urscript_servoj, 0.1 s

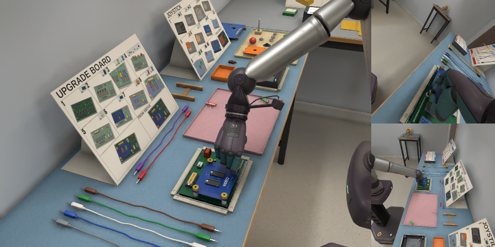R joints 37 36 54 106 11 48 -92, 447 145 32, 0 0 -100, -9 100 0, 3, tips 18 33 106, 18 59 108, 7 43 66, -10 41 58, -21 40 53. Torso joints 596. Base. Camera 275 860 693, 33 -75 -57, -92 -39 -3
servoj([0.6402, 0.6323, 0.9459, 1.8458, 0.1881, 0.8354, -1.6041])
rq_move(248)
set_thumb([0.018, 0.033, 0.106])
set_index([0.018, 0.059, 0.108])
set_middle([0.007, 0.043, 0.066])
set_ring([-0.010, 0.041, 0.058])
set_little([-0.021, 0.040, 0.053])
set_torso([0.596])
set_base([0.000, 0.000, 0.0000])

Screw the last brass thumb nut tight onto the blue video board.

servoj([0.6704, 0.4211, 0.9123, 2.0790, 0.4221, 0.4111, -1.2664])
rq_move(255)
set_thumb([0.018, 0.039, 0.103])
set_index([0.019, 0.051, 0.104])
set_middle([0.007, 0.044, 0.064])
set_ring([-0.010, 0.042, 0.056])
set_little([-0.021, 0.041, 0.052])
set_base([0.000, 0.000, 0.0006])
